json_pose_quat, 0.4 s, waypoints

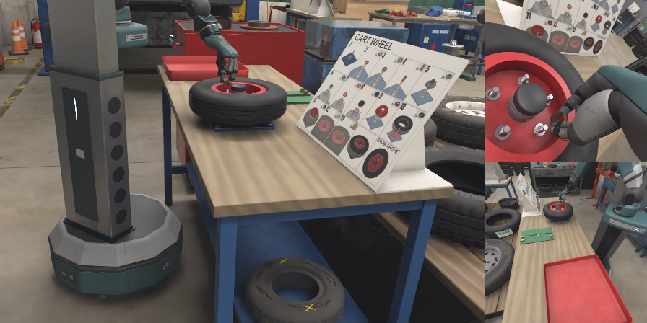R -21 -555 946, 0 0 -100, -17 -98 0, 4, tips 15 34 124, 15 61 125, 6 45 62. Base. Camera -1222 -1315 1261, 80 46 -39, 51 -86 5
{"arm": {"position": [-0.021, -0.555, 0.946], "rotation": [0.000, -0.996, 0.087, 0.000], "gripper": 0.004, "thumb": [0.015, 0.034, 0.124], "index": [0.015, 0.061, 0.125], "middle": [0.006, 0.045, 0.062]}, "base": [0.000, 0.000, 0.000]}

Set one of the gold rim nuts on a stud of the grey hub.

{"arm": {"position": [-0.022, -0.554, 0.932], "rotation": [-0.001, -0.997, 0.070, 0.012], "gripper": 0.000, "thumb": [0.016, 0.044, 0.121], "index": [0.017, 0.051, 0.122]}, "base": [0.000, 0.000, -0.001]}
